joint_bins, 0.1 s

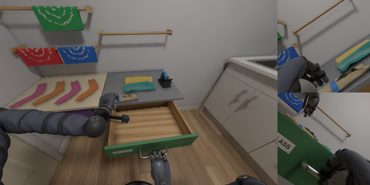R joints 22 37 -109 131 -77 -98 90, 299 -65 709, 76 10 -65, 64 10 76, 0, tips 15 42 124, 21 55 125, 4 53 126, -13 58 121, -28 57 110. L joints 83 48 -100 139 0 -89 101, 514 129 877, 62 -6 -78, -79 -5 -62, 24, tips 15 -27 125, 21 -66 125, 4 -66 125, -12 -66 122, -27 -68 109. Torso joints 535. Base. Head 0 39. Camera 136 0 1257, 78 0 -63, 0 -100 0

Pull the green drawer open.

127 128 127 128 126 127 128 1 128 128 128 128 128 128 128 128 128 128 128 128 128 128 128 128 128 128 128 128 128 128 62 128 128 128 128 128 128 128 128 128 128 128 128 128 128 128 128 128 128 128 128 128
